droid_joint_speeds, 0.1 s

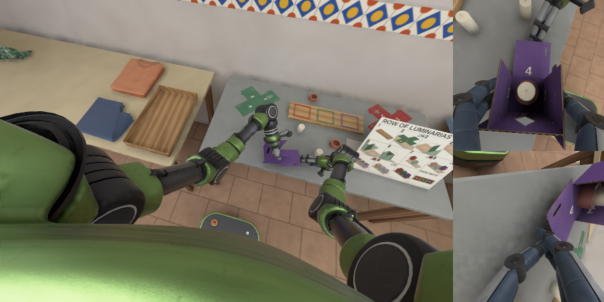R joints 22 22 55 5 -78 -100, 573 -306 10, 16 68 -71, 17 69 70, 0, tips 0 26 138, 12 21 155, -12 23 155. L joints -25 31 60 44 -107 37, 552 -132 126, 11 -42 -90, -97 -25 0, 86, tips 0 52 145, 12 -52 147, -12 -52 147. Torso joints 723. Base. Camera 95 15 908, 43 12 -90, 27 -96 0

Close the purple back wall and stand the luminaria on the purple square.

[0.00, -0.10, 0.39, 0.00, -0.29, 0.02, 1.00, 0.000, 0.000, 0.000, 0.000, 0.000, 0.000, 0.000, -0.005, 0.010, 0.00, 0.01, -0.06, -0.01, 0.04, -0.03, 0.43, 0.000, 0.000, 0.000, 0.000, 0.000, 0.000, 0.000, 0.000, 0.000, 0.000, 0.000, 0.000, 0.00]
